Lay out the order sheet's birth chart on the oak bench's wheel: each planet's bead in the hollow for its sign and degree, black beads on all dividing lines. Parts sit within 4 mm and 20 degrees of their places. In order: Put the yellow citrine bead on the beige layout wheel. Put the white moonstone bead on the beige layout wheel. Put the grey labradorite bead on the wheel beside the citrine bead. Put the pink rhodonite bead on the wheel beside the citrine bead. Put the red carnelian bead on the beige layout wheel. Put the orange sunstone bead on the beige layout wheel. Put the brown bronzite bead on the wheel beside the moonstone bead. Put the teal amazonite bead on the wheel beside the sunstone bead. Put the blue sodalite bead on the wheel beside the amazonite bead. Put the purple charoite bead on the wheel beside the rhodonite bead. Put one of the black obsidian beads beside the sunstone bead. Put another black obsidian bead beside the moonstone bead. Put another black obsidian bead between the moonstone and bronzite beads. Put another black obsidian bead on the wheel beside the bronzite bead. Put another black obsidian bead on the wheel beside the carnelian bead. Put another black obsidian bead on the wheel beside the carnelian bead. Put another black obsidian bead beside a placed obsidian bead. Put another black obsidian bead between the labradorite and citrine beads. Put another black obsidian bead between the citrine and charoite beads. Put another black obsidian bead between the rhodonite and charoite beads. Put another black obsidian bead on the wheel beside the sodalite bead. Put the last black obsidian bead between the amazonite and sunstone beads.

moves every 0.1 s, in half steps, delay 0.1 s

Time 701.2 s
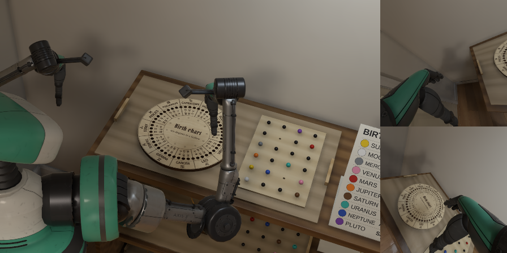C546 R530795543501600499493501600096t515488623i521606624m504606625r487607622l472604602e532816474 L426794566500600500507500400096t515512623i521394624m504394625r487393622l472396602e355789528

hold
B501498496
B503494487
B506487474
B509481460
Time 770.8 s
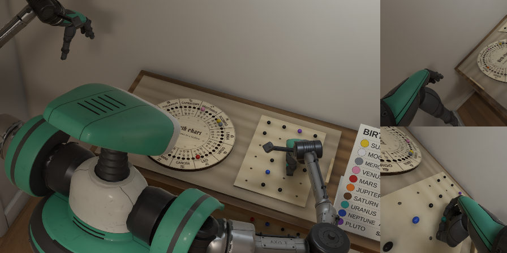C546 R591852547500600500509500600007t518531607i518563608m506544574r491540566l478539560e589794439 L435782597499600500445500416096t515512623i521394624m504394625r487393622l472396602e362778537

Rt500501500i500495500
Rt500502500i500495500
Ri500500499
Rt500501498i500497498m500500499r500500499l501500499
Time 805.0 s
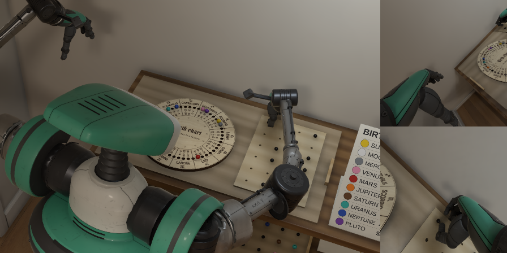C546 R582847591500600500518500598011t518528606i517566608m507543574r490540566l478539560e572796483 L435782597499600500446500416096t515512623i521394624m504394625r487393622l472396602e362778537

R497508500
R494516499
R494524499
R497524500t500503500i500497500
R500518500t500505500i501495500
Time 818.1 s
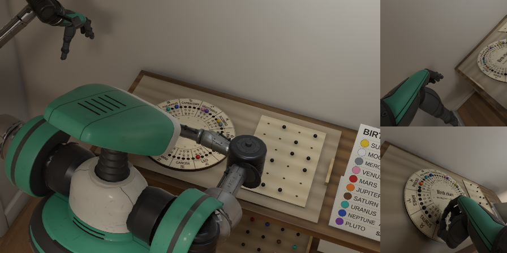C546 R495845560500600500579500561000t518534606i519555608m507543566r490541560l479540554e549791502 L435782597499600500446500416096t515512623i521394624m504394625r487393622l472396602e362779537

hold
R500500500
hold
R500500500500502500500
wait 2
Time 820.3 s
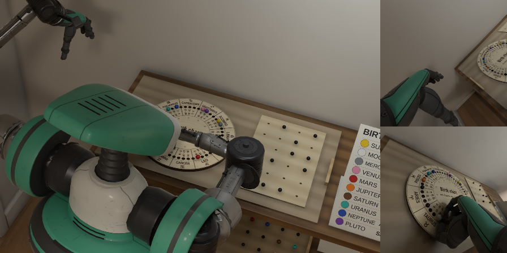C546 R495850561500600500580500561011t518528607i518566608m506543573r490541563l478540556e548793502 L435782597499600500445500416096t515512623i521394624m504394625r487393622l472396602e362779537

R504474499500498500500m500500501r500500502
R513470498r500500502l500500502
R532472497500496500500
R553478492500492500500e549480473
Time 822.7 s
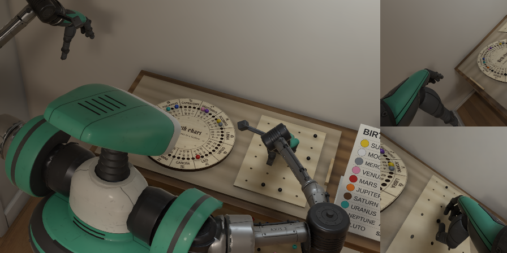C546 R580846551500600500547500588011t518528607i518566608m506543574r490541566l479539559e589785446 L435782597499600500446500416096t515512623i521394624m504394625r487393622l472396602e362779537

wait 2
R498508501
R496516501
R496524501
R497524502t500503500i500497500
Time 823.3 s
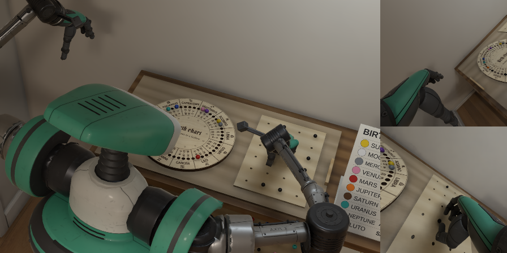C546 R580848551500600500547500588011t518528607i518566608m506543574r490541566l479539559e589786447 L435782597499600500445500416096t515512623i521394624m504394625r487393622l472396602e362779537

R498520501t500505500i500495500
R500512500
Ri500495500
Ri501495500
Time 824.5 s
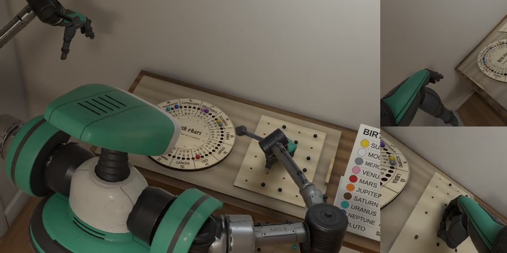C546 R580852551500600500547500588001t518534606i519556608m506544572r490541564l479539558e589788447 L435782597499600500445500416096t515512623i521394624m504394625r487393622l472396602e362779537

R499480498m500500497r500500497l501501498
R494468499i501496498m500500497r500500497l501501498
R486462500500498500500m500500497r500501498l500501498
R468466500500496500500
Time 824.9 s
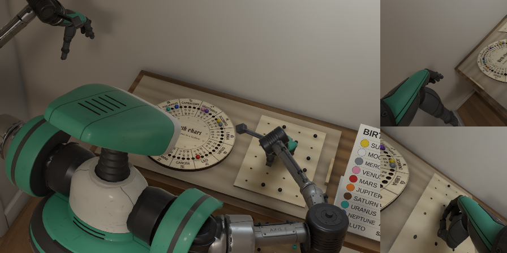C546 R579849551500600500547500588000t517534606i519556608m506544569r490541561l479540555e589787447 L435782597499600500445500416096t515512623i521394624m504394625r487393622l472396602e362779537

R447474501500494500500e498486511
R423484502500494500500e496488522
R401492501500492500500e494494533
R386500502498490501500e493502542
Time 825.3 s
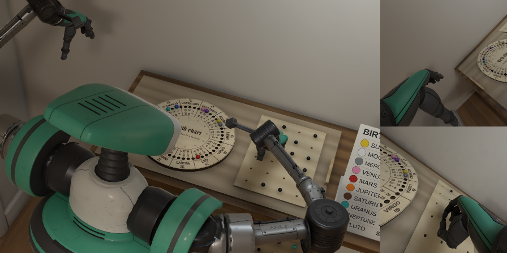C546 R570843551500600501544499590000t517534607i519556608m506544567r490541560l478540554e588784449 L435782597499600500445500416096t515512623i521394624m504394625r487393622l472396602e362778537

R382500502498490501500e488502552
R383500504500490500500e484502558
R382500502500490500500e480502563
R381500501500490500500
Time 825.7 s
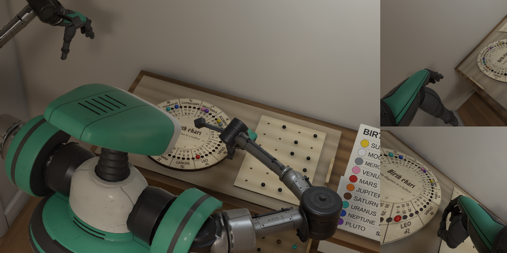C546 R544843552500600500537500593000t517534607i519556608m506544567r490541560l478540554e585785462 L435782597499600500446500416096t515512623i521394624m504394625r487393622l472396602e362779537

R382500502500490500500
R386502502500490500500
R394504501498490501500e461504569
R408506501498492501500e462502561
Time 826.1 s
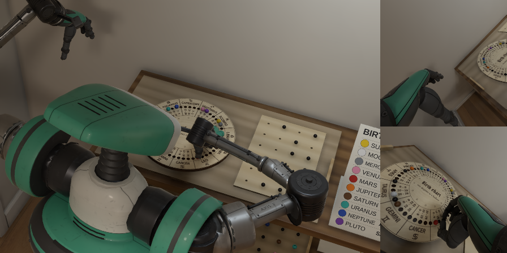C546 R523843552500600501531499595000t517534607i519556608m506544567r490541560l478540554e580786472 L435782597499600500446500416096t515512623i521394624m504394625r487393622l472396602e362779537

R430506501500494500500
R454506501500496500500
R474504501
R487502502500498500500
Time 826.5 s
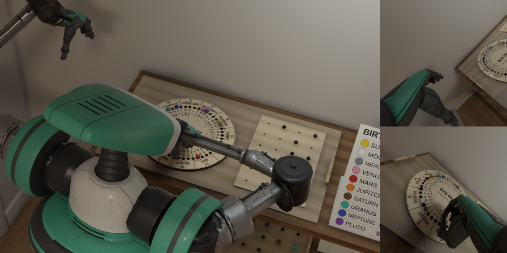C546 R508845552500600500527500596000t517534607i519556608m506544567r490541560l478540554e574787482 L435782597499600500445500416096t515512623i521394624m504394625r487393622l472396602e362779537

R494500499
hold
hold
hold
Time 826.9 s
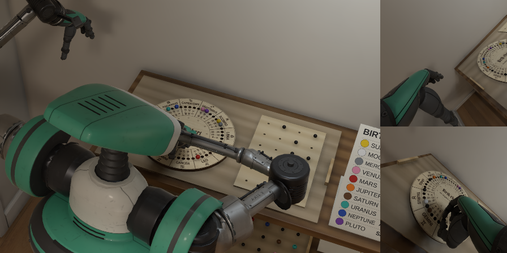C546 R506845552500600500526500597000t517534607i519556608m506544567r490541560l478540554e573787483 L435782597499600500445500416096t515512623i521394624m504394625r487393622l472396602e362779537

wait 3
R498508501
R498516501
R500522500
R500522500t500502499i500497499r500500499
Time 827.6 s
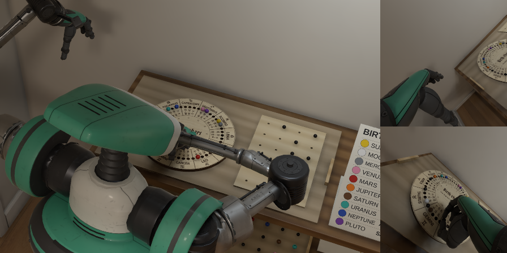C546 R506847553500600500526500597000t517534607i519556608m506544567r490541560l478540554e573788484 L435782597499600500446500416096t515512623i521394624m504394625r487393622l472396602e362779537

R500518500t500501500i500499500
R500510500t500499500i500501500r500500501
R500504500t500499500r500500501
Rt500498500i500502499
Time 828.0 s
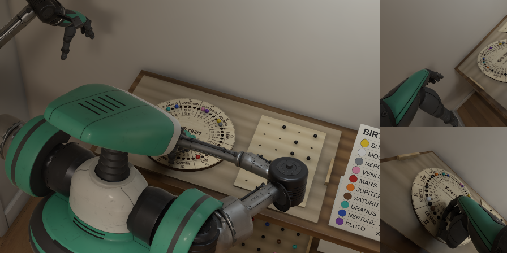C546 R506850553500600500526500597001t517534607i519557609m506544567r490541560l478540554e572790484 L435782597499600500446500416096t515512623i521394624m504394625r487393622l472396602e362779537

Rt500497501i500503500
Rt500494501i499507500m500500501l500500501
Rt500495500i499507500m500500504r500500502l500499502
Rt500498499m500500506r500498503l500499504
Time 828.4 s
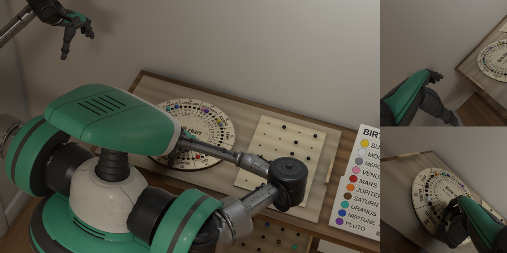C546 R506850553500600500526500597008t517529608i518562608m506544567r490541560l478540555e572790484 L435782597499600500445500416096t515512623i521394624m504394625r487393622l472396602e362779537

Rr500498503
R500494500m500500504r500499503l501499502
R500484500l501500502
R505474497
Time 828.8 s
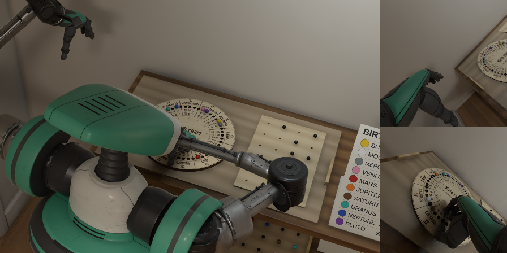C546 R506849553500600500526500597011t517528607i518565608m506543574r490540564l479539558e573790484 L435782597499600500445500416096t515512623i521394624m504394625r487393622l472396602e362779537

R513470494r500501501l500500501e511478488
R528472488500498500500r500500501
R546478482500496500500
R568488475500494500500
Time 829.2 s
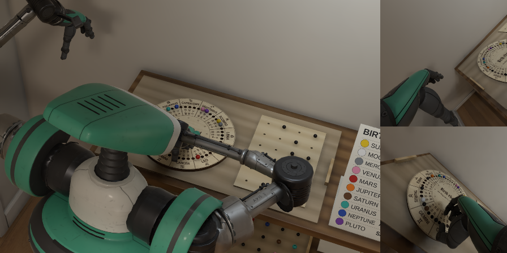C546 R511844551500600500525500597011t517528607i518565608m506543574r491540566l479539559e576786479 L435782597500600500445500416096t515512623i521394624m504394625r487393622l472396602e362778537

R589494467500494500500
R602498460500492500500e550490394
R605500458500492500500e544490386
R603498459500492500500e534490385
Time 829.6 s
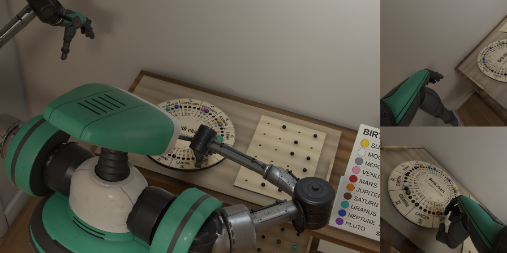C546 R528843545500600500520500598011t517528607i518565608m506543574r491540566l479539559e584785464 L435782597500600500445500416096t515512623i521394624m504394625r487393622l472396602e362778537

R605498461500492500500e522494389
R605498461500492500500e513494393
R605500461500492500500e505496399
R602504460498492501500
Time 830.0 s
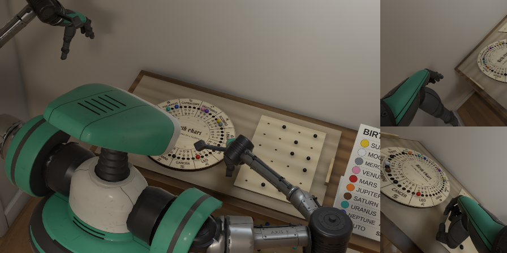C546 R548843537500600500515500599011t517528607i518565608m506543574r491540566l479539559e589784442 L435782597500600500446500416096t515512623i521394624m504394625r487393622l472396602e362778537

R597506464500492500500
R580510468500494500500
R562512476500496500500
R540512484
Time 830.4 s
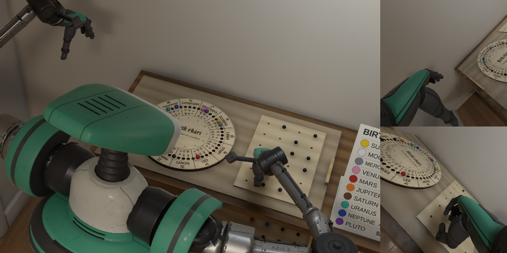C546 R568845529500600500510500600011t517528607i518565608m506543574r491540566l479539559e588784424 L435782597500600500445500416096t515512623i521394624m504394625r487393622l472396602e362778537

R526510492
R512506496500498500500
R506502498
hold
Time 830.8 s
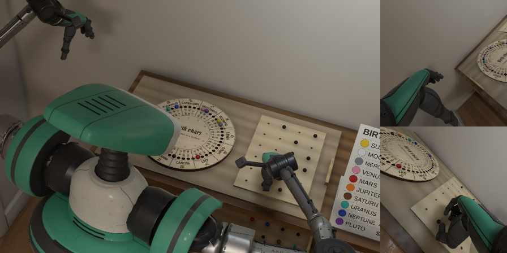C546 R571846528500600500509500600011t517528607i518565608m506543574r491540566l479539559e588784422 L435782597499600500446500416096t515512623i521394624m504394625r487393622l472396602e362778537

hold
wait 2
R497508500
R494516499
R496522498
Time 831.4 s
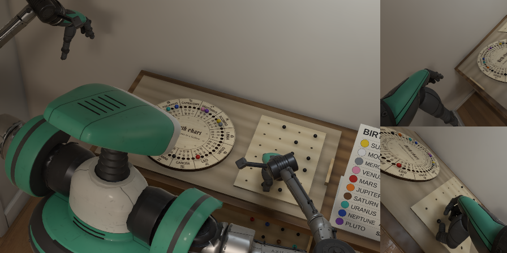C546 R571847528500600500509500600011t517528607i518565608m506543574r491540566l479539559e588785422 L435782597499600500445500416096t515512623i521394624m504394625r487393622l472396602e362778537

R496522498t500503500i500497500
R499518498t500505500i500495500
R500512500i500495500
Ri500495500
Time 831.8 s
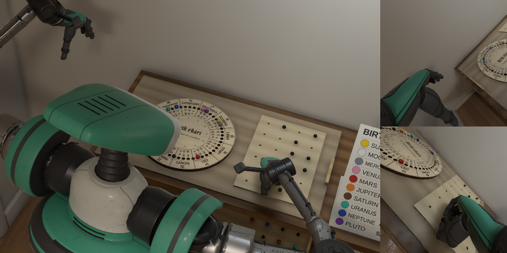C546 R571851528500600500509500600006t517531607i518562608m506543574r491540566l479539559e588786422 L435782597499600500445500416096t515512623i521394624m504394625r487393622l472396602e362778537

Rt500502500i501495500
Ri501495500
Rt500502500i501494500
Rt500499499i500499499
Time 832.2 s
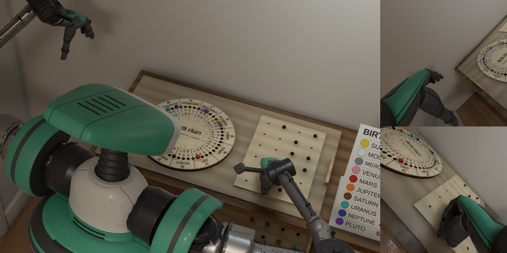C546 R571852528500600500509500600001t517534607i519557609m506543574r491540566l479539559e588786422 L435782597499600500445500416096t515512623i521394624m504394625r487393622l472396602e362778537

Rt500502498i500497498m500500498r499501499l500500499
Rt501502498m500500497r500500497l501500497
Rt501504499m500500497
Ri501497499m500500497r500500497
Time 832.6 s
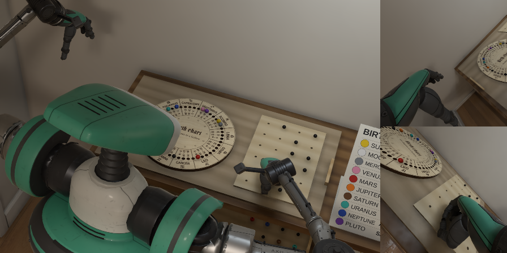C546 R571852528500600500509500600001t517534606i519556608m506543572r490540564l479539558e588786422 L435782597499600500445500416096t515512623i521394624m504394625r487393622l472396602e362778537

R499494498m500500497r500500497l500500498
R499482498m500500497
R496470501i500496498m500500497r500501498l500501498
R489464505
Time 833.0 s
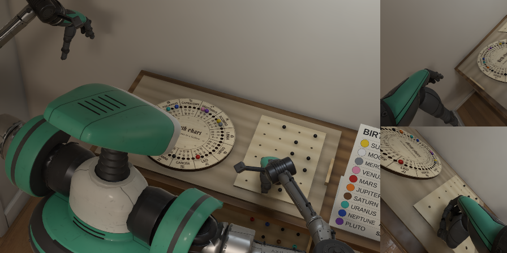C546 R570849528500600500509500600000t518534606i519556608m506543568r490540561l479539555e588785422 L435782597499600500445500416096t515512623i521394624m504394625r487393622l472396602e362778537

R475466513500496500500
R456474521500492500500m500501499r499501499l500501499e506488530
R436484530500488500500
R419492537499486498500
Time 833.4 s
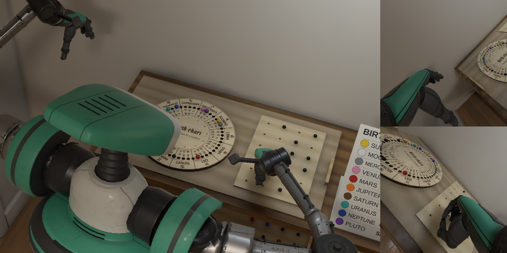C546 R563843532500600501504499600001t518534606i519556608m506544566r490541559l478541554e589783427 L435782597499600500446500416096t515512623i521394624m504394625r487393622l472396602e362779537

R408498543499484498500
R403500543500482500500
R403500543501482502500
R405500545501484502500e490498590
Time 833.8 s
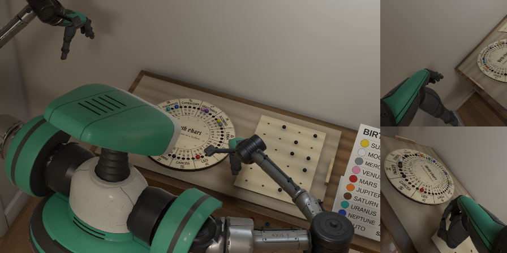C546 R546843539500600500494500600001t518534606i519556608m506544566r490541559l478541554e590784439 L435782597499600500446500416096t515512623i521394624m504394625r487393622l472396602e362779537

R406502544500484500500e485496591
R411502540500484500500e481498584
R425504536500488500500
R442504526501490502500
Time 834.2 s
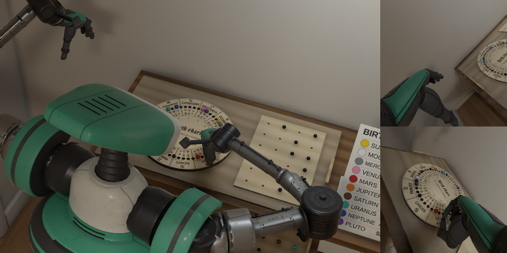C546 R528844548500600499483501599001t518534606i519556608m506544566r490541559l478541554e587784457 L435782597499600500445500416096t515512623i521394624m504394625r487393622l472396602e362779537

R463506516
R478504510503496500500
R489502505502498499500
hold
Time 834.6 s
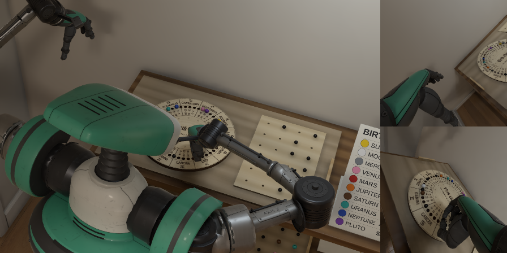C546 R521845551500600500479500598001t518534606i519556608m506544566r490541559l478541554e584785465 L435782597499600500445500416096t515512623i521394624m504394625r487393622l472396602e362778537

hold
R500498500
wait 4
R500508500
R501516502
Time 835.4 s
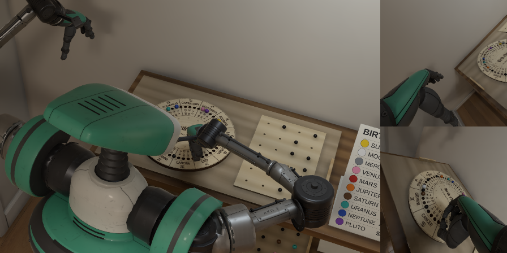C546 R520845551500600500479500598001t518534606i519556608m506544566r490541559l478541554e584785465 L435782597499600500446500416096t515512623i521394624m504394625r487393622l472396602e362778537

R501524502
R502524499i501497499
R502518499t500501500i500499500
R500510500t500499500i500501500
